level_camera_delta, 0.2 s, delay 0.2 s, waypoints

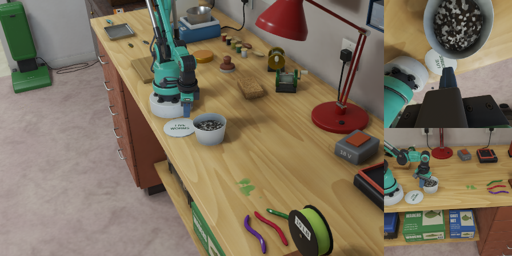R -62 670 1104, -9 98 20, -1 20 -98, 0. Camera 1632, -4 55 84, 100 7 0

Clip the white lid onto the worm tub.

R483535505525483495500
